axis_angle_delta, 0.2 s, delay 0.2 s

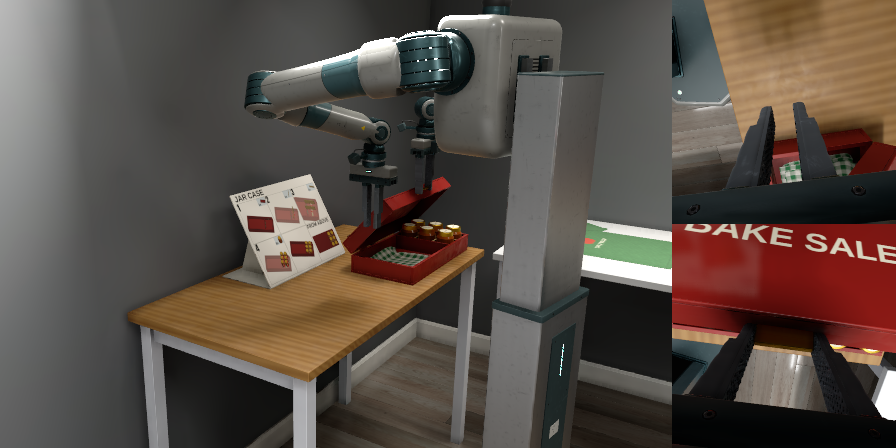R 491 -368 254, 1 0 -100, 19 -98 0, 60. L 410 -17 218, 0 0 -100, 99 17 0, 21. Base. Camera -737 1334 700, 67 -70 -26, -72 -69 1

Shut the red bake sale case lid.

right position: -6.8 -1.1 -8.2; rotation: -0.07 0.96 0.26 0.5; gripper: 5.2
left position: 0.1 0.0 0.0
base: 0.0 0.0 0.0
